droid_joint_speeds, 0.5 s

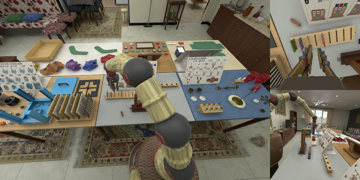R joints -34 32 25 72 1 52 38, 560 380 145, -1 -1 -100, -8 -100 1, 16. Torso joints 230. Base. Camera 5 199 915, 58 0 -81, 1 -100 1

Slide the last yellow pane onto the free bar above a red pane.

[-0.04, 0.24, 0.02, -0.15, -0.01, -0.12, -0.17, 0.88, 0.000, 0.000, 0.000, 0.000]
